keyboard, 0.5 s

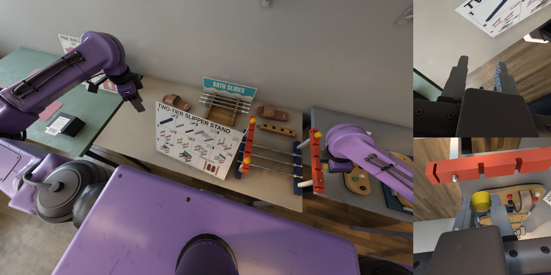R 469 510 138, 47 88 -9, 18 0 98, 26. L -266 426 364, 0 100 0, 39 0 -92, 40. Base. Head 17 63. Camera 751, 0 89 45, 100 0 0

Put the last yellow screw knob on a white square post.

R> d2 f2 s10 e19 x14
